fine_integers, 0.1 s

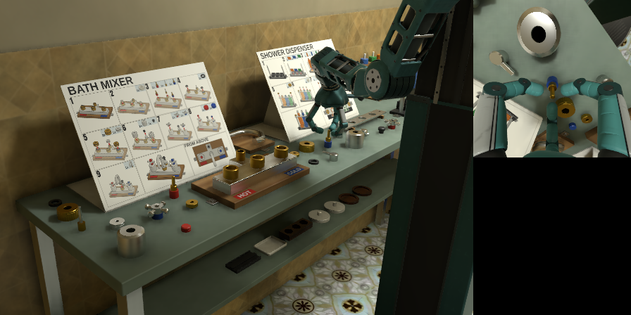R -147 -377 43, 0 1 -100, 98 20 0, 31, tips 0 -24 136, 21 12 136, -20 12 136. Base. Camera 1042 366 526, -67 -64 -38, -69 72 1
-14694,-37692,4341,-19812,-24314,-40,3085,0,-2379,13634,2058,1188,13630,-2047,1182,13631,0,0,0

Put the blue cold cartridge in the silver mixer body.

-14695,-37707,2230,-19879,-24307,-15,3005,0,-2368,13633,1995,1210,13635,-2012,1119,13635,-3,0,-2
